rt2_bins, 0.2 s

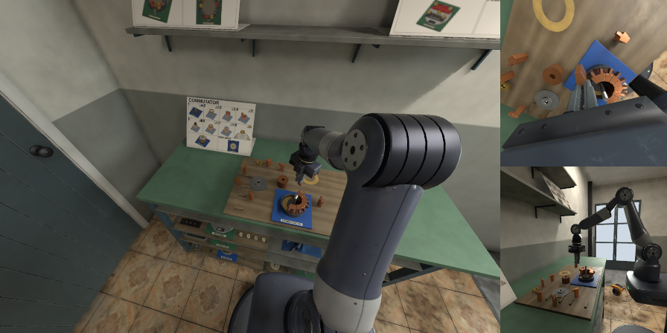R 510 64 140, 0 0 -100, -61 -79 0, 5. Base. Camera 20 171 690, 68 15 -72, 22 -98 0

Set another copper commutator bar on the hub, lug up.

0 101 141 149 128 127 120 254 128 128 128
